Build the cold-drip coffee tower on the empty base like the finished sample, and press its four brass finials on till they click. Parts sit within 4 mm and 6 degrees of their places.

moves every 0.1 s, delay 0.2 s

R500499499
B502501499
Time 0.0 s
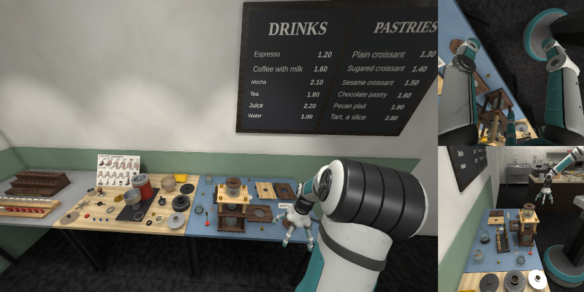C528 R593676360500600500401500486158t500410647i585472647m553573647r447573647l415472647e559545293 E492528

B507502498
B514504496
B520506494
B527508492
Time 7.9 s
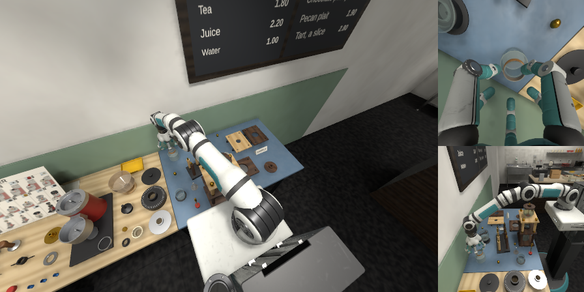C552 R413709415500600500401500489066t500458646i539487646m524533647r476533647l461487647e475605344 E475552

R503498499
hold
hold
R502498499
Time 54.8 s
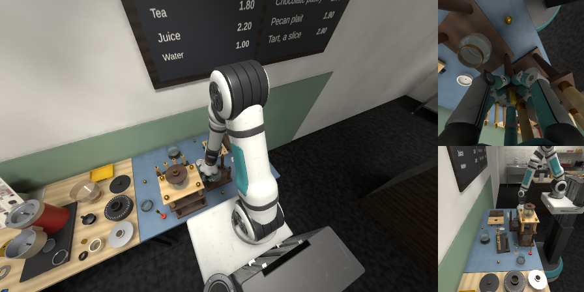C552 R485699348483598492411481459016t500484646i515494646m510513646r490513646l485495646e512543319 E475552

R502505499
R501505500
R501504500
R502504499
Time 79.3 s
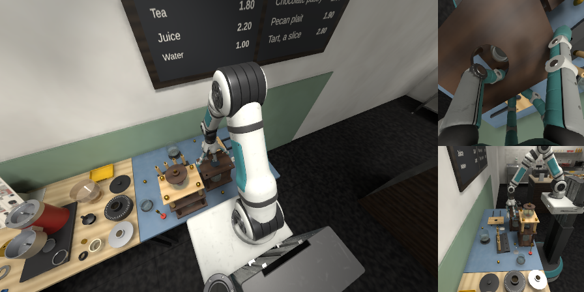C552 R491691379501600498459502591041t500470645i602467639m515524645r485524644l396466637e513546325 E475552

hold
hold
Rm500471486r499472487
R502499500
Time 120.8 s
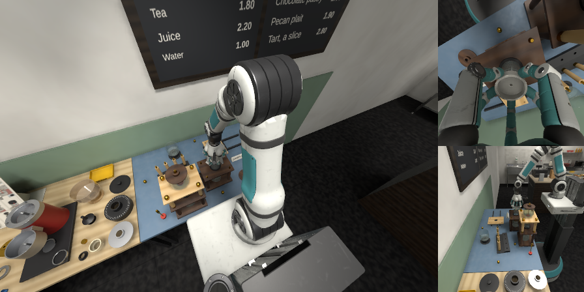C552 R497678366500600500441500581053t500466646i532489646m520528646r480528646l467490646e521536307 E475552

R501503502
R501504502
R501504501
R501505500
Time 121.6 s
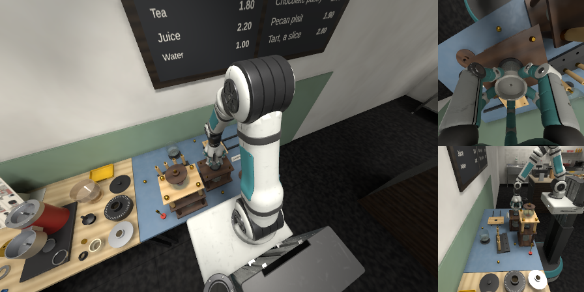C552 R496682367500600500441500581053t500466646i532490646m520528646r480528646l467490646e520537311 E475552

R502501499
hold
hold
R501499500
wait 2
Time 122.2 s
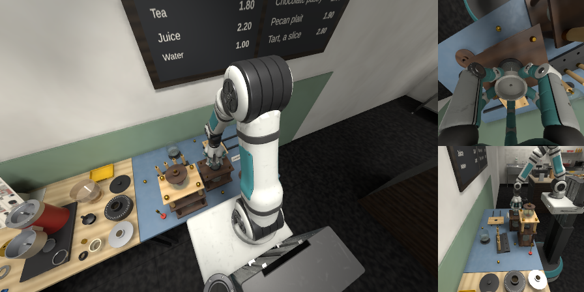C552 R496683367500600500441500581053t500466646i532490646m520528646r480528646l467490646e519538312 E475552

hold
Rt500513495i483506493m489485493r511484492l517507493
Rt500505498i493502497m495494497r505493497l507503497
Rt500499500i500500501m500500501r500500501l500500501
Ri501500500m500501500r500501500l499500500
hold
Rt500500499i500500499m500500499r500501499l500500499
Rt500498500i502499500m501501500r499501500l498500500
Rt500493500i506498500m504505500r496505500l494498500
Rt500490500i509497500m506508500r495506500l491497500
Rt500493500i507498500m505506500l494498500
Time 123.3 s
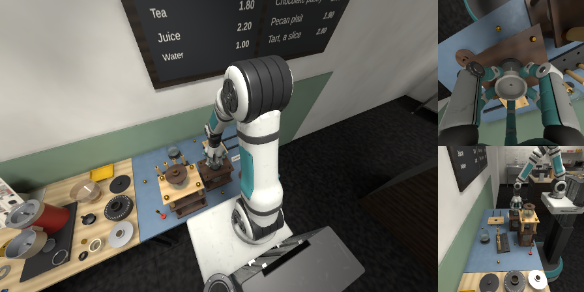C552 R496683367500600500441500581057t500464646i534489646m521530646r478530646l465489646e519538312 E475552

Rm503503500r498503500
hold
hold
R501497499
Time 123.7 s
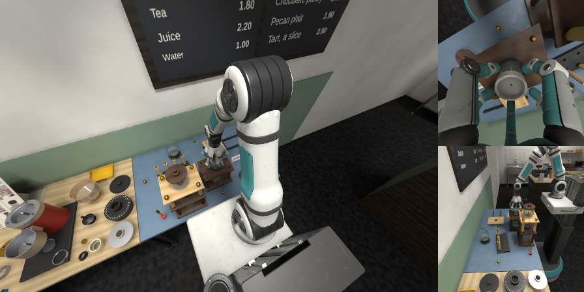C552 R496683367500600500441500581074t500455646i543487646m527537646r474536646l458487646e519538312 E475552

R501493498
R502489498
R502486499
R501490500
R501496500
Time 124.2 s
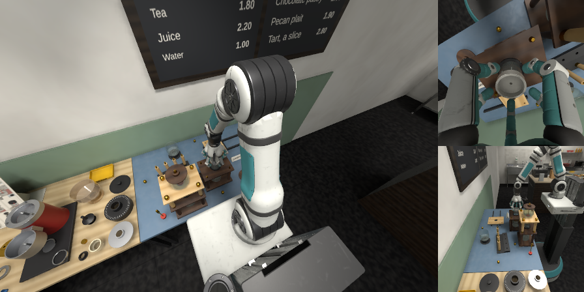C552 R497680367500600500441500581074t500455646i543487646m527537646r474536646l458487646e520537309 E475552

hold
R501499500
Rr500499500
R499492500500499500500t500504500i496501500m498497500r502497500l503501500
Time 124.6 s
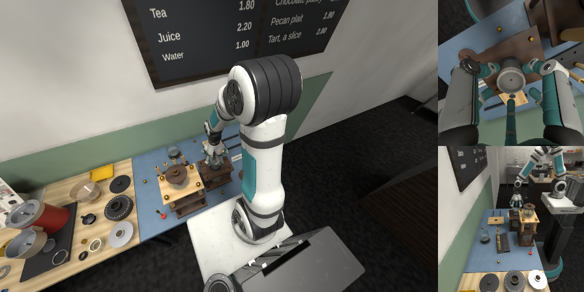C552 R497678367500600500441500581074t500455646i543487646m527537646r474536646l458487646e521536308 E475552

R497484501t500507500i493502500m496494500r504494500l507502500
R492481503500498500500t500510500i490503500m494492500r506492500l510503500
R485485507500497500500t500511500i489503500m493491500r507491500l510503500
R474492512500497500500t500511500i489503500m493491500r507491500l511503500
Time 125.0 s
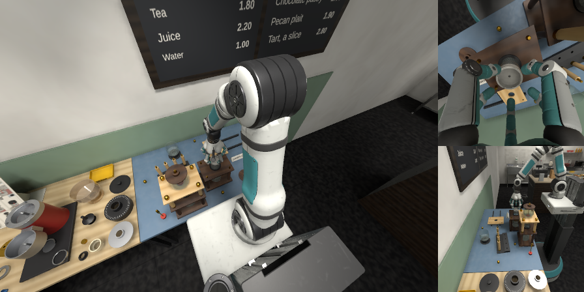C552 R495674368500600500440500580065t500460646i539488646m524533646r476533646l461488646e521535305 E475552

R466500516500496500500t500502500i499500500m499498500r501499500l501500500
R460508519500494500500t500505498i493502497m495493497r505493497l508502497
R457514520500493500500t500501500i499500500m499499500r501498500l501500500
R456518520500493501500t500503501i497501501m498497501r502497501l503501501
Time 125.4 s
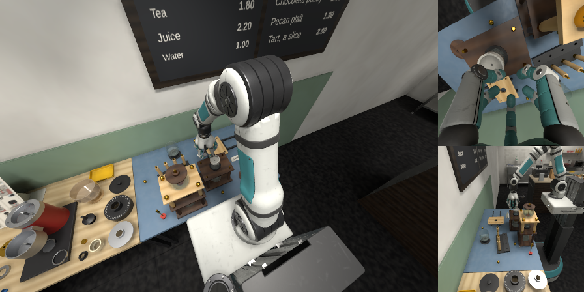C552 R483671374500600500435500576046t500469646i530490646m518525646r482525647l470490646e517537308 E475552

R457519519500493501500t500502502l501501502
R459521519500493501500t500501500i499500500m499499500r501499500l501500500
R459522519500493501500t500508496i489504495m493490495r507490494l511504495
R459523519501494501500t500501500i498501500m499499500r500499500l501500500
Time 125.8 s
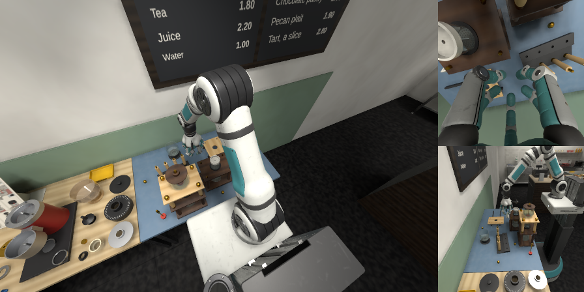C552 R463680382501600499428501569039t500473647i527491647m517523647r484522647l473491647e506545320 E475552

R460525519501494501500r499501501
R465526516500495501500
R471525513500496501500
R482521509501497501500
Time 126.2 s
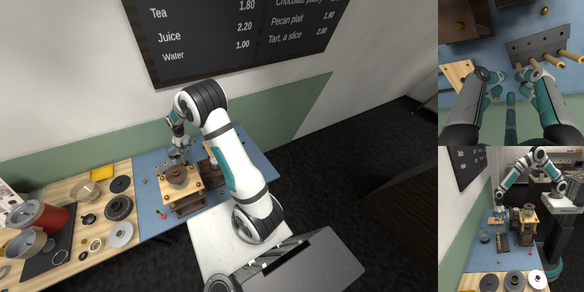C552 R445691391501600499421501562034t500474646i524492646m515520646r485520646l476492646e493558330 E475552

R493517504
R499510501
hold
hold
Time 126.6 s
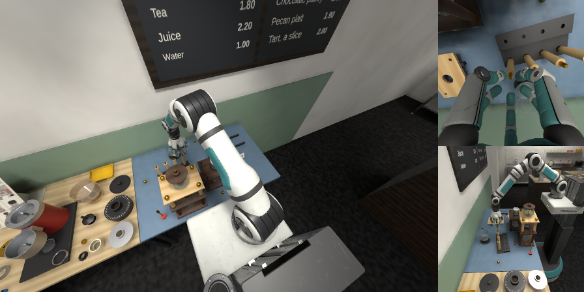C552 R438699394500600500419501559036t500474647i524492646m515521647r484521647l475492646e487568335 E475552

hold
hold
R502508499
R503517499
R503523500
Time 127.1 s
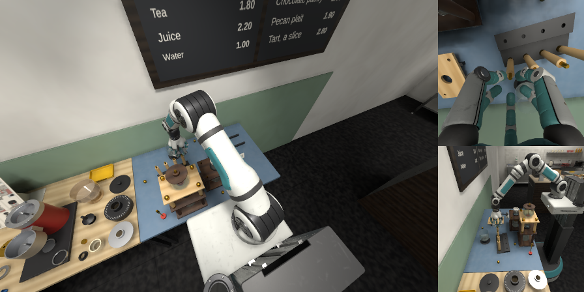C552 R438700394500600500419500559036t500474647i525492646m515521647r484521647l475492647e486569335 E475552

R502523500
R502521499
R501517499
R501509499
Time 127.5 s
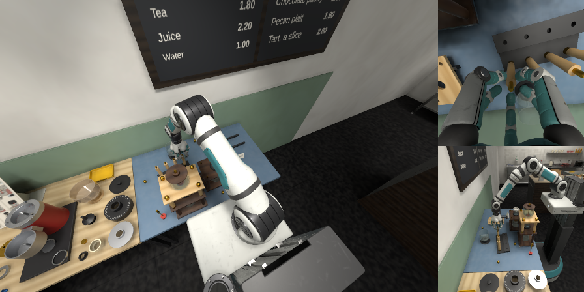C552 R438711394500600500419500559036t500474647i525492646m515521647r484521647l475492647e484574338 E475552

hold
hold
R502499500
hold
hold
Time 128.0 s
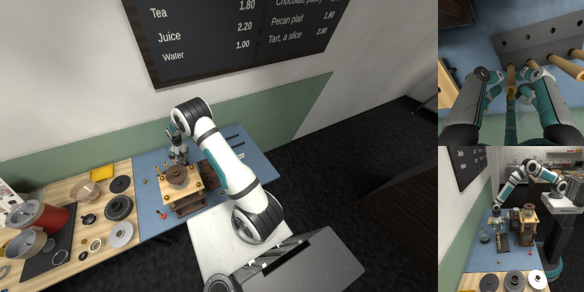C552 R438714394500600500419500559036t500474647i525492646m515521647r484521647l475492647e483578339 E475552

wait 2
Rt500504500i497501500m498497500r502497500l503501500
Rt500508500i494502500m496494500r504495500l506502500
Rt500510500i491503500m494492500r506492500l509503500
Rt500506500i495501500m497496500r503496500
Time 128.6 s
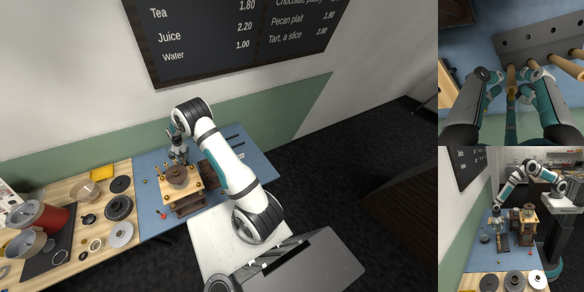C552 R439715394500600500419500559035t500474647i524492647m515521647r485521647l475492647e483578339 E475552

Rt500505500i495502500m497495500r504495500l505502500
Rt500502499i498500499m499498499r502498499l501501499
Rt500509495i489504494m492490493r508490493l510504494
Rt500516490i480507487m486482486r513482486l520506487
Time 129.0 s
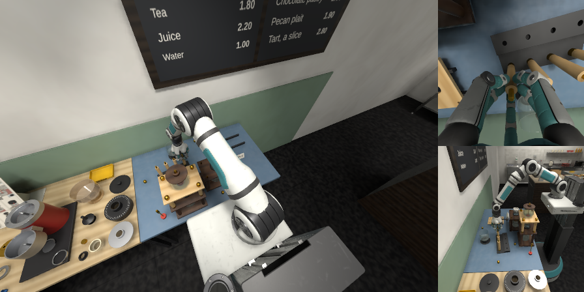C552 R439715394500600500419500559020t500483647i517494647m511515647r489515647l483494647e483578339 E475552

R501494500t500520487i475508482m484478481r516478481l525508482
R501486500m484478482l524507483
R504479500r516478482
R508474501
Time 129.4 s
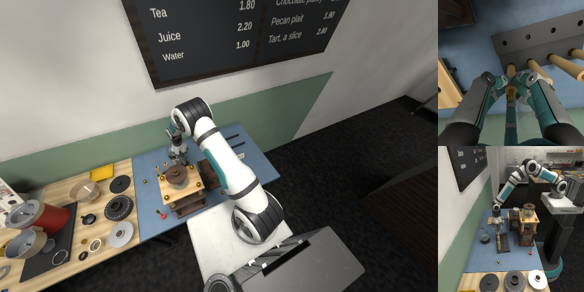C552 R439715394500600500419500559016t500485646i515495646m510513646r490513646l485495645e483577339 E475552

R517469503
R528466506
R537464509500499500500
R542464510
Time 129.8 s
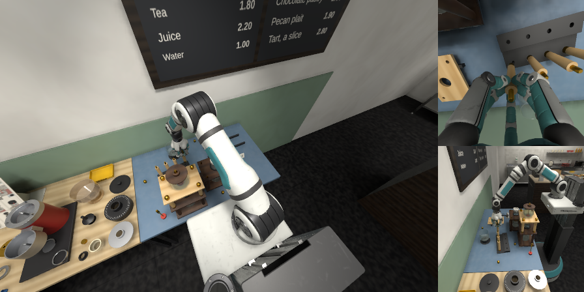C552 R442703395500600500419500559016t500485646i515495645m510513646r490513646l485495645e488570337 E475552

R544465510
R544467510
R544468508
R545469505
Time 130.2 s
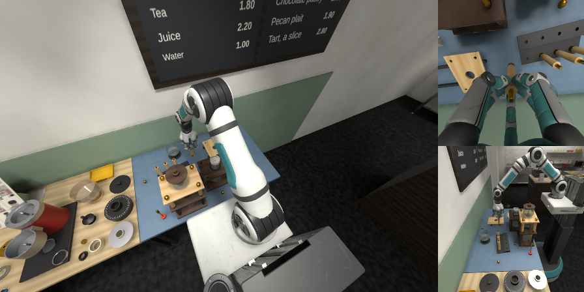C552 R459688399499600500419499558016t500485646i515495645m510513646r490513646l485495645e499558333 E475552

R545470500
R545472495
R543475490
R541478484
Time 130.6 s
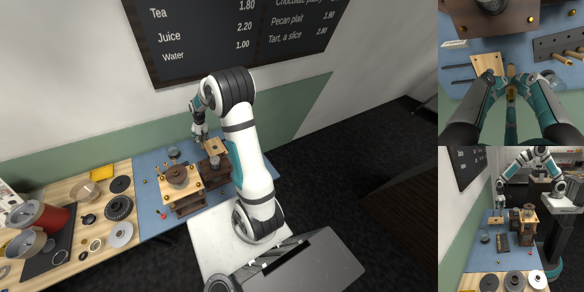C552 R478675401499600500419500558016t500485646i515495645m510513646r490513646l485495645e511549328 E475552

R538481477
R536484471
R534487465499499499500i477508484m484479482r515478482l523506485
R533490460
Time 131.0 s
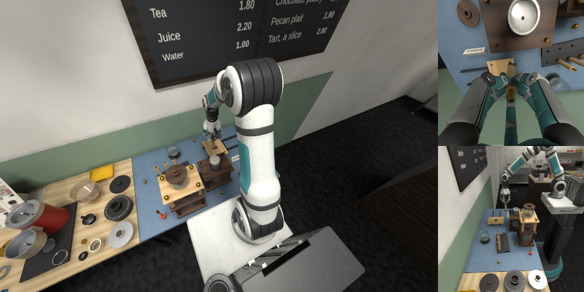C552 R495666395499600500419499558016t500485646i515495645m510513646r490513646l485495645e520541318 E475552

R531493457
R531496456500500500500
R528500460
R523505468
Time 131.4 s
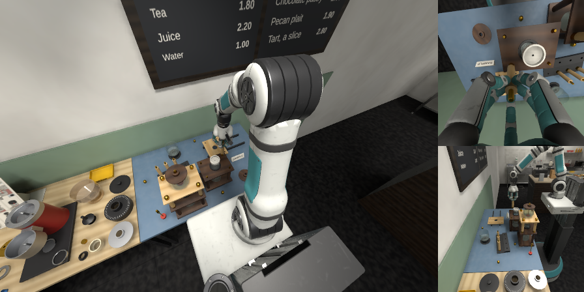C552 R509662379500600500418500558016t500485646i515495645m509513646r490513646l485495645e527534302 E475552

R515509478
R508513489
R503511497
hold
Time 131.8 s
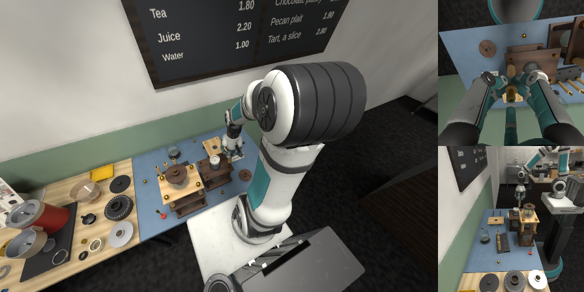C552 R519664365500600500418500558016t500485646i515495645m509513646r490513646l485495645e530531292 E475552

R501500500
hold
hold
hold
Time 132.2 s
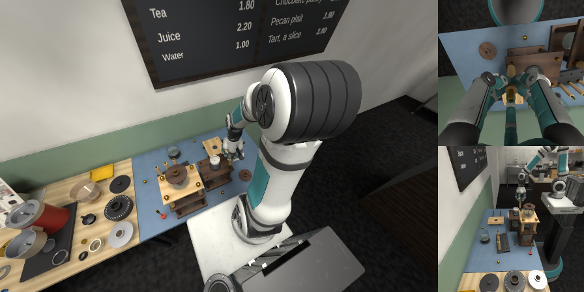C552 R519667364500600500418500558016t500485646i515495645m509513646r490513646l485495645e530532293 E475552

hold
R500500499
hold
R500499499
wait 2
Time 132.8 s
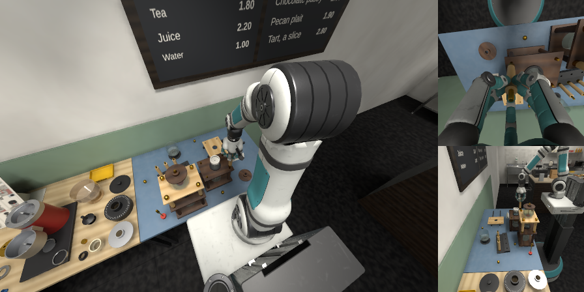C552 R519667364500600500418500558016t500485646i515495645m509513646r490513646l485495645e530532293 E475552

R501500500
R501502500
R501504499t500519487i477507484r515477481l522507485
R500505499
R500505500
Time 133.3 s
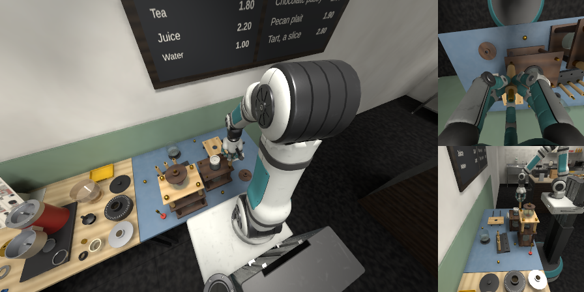C552 R519667364500600500418500558016t500485646i515495645m509513646r490513646l485495645e530532293 E475552

R501505500
R501505499
R501505499
R501504500
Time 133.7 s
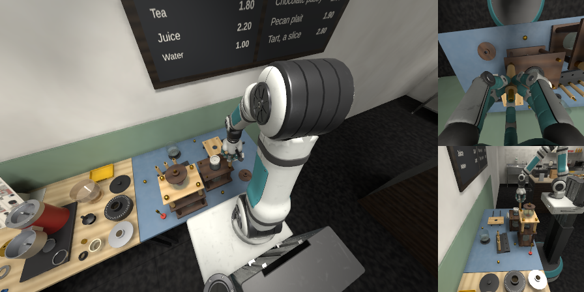C552 R519670364500600500418500558016t500485646i515495645m509513646r490513646l485495645e530532296 E475552

R501504500
R501505499
R501505499
R501504499
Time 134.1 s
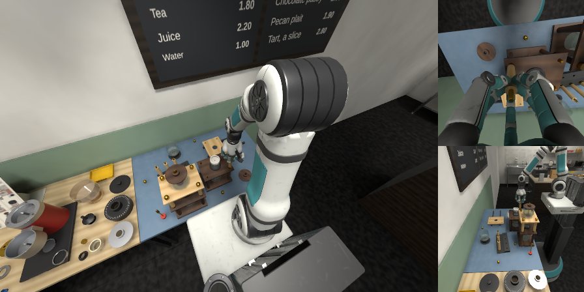C552 R519672364500600500418500558016t500485646i515495645m509513646r490513646l485495645e529532298 E475552

hold
R501499500
hold
hold
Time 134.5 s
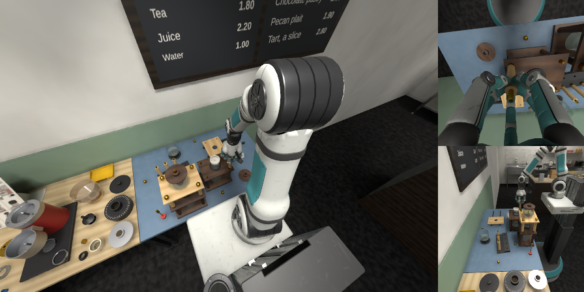C552 R519673364500600500418500558016t500485646i515495645m509513645r490513646l485495645e529533299 E475552

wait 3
Rt500519489i478506486m485480484r515478483l521506487
R500500499t500509495i489503494m492490493r507489493l511503494
Rt500499500i500501500m500499500r500499500l501500500
Ri501500500m500501500r500501500l499500500
Rm500501500r500501500
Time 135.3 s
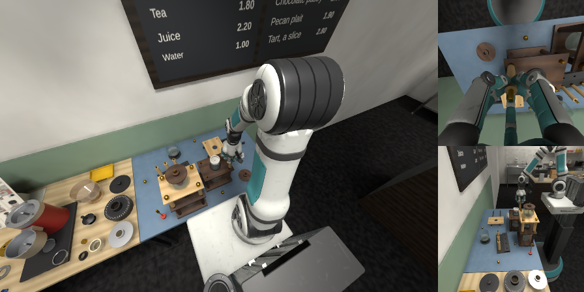C552 R519673364500600500418500558016t500484646i515495645m509513646r490513646l485495645e529533299 E475552

Rt500500499i500500499m500501499r500500499l499500499
Rt500499499i501500499m501501499r499501499
Rt500494500i505498500m503504500r497504500l495498500
Rt500490500i509497500m505507500r495507500l491497500
Rt500492501i508498501m504506501l492498501
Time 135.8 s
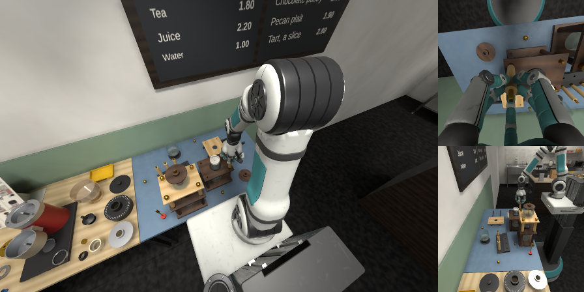C552 R519673364500600500418500558021t500482646i517494645m511515646r489515646l482494645e529533299 E475552

Rt500496501i505499501m503503501l496499501
Rm501501501r499501501
hold
R501494500
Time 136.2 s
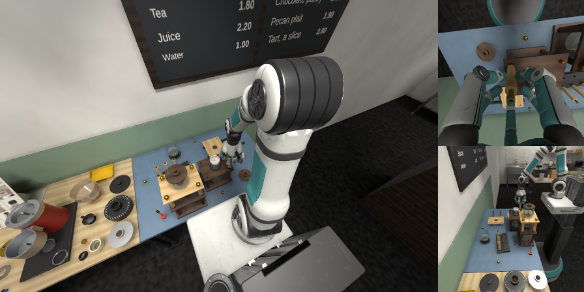C552 R519673363500600500418500558036t500473646i525492646m515521646r484521646l475492646e529533299 E475552

R501485500
R501475499
R501466499
R497466500
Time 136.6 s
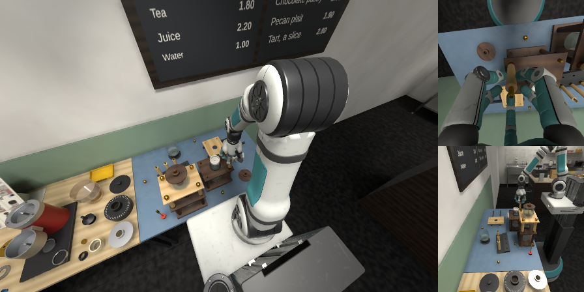C552 R519670363500600500418500558037t500473647i525492646m515521647r484521647l475492646e530532296 E475552

R491473502
R481484505
R471492508
R461501510
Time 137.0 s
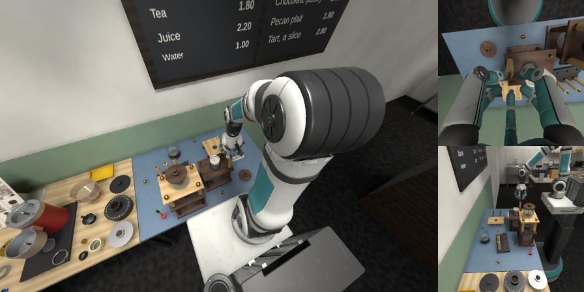C552 R517657364500600500418500558037t500473647i525492646m515521647r484521647l475492646e531531286 E475552

R454509512
R451516512
R451520512
R451521512
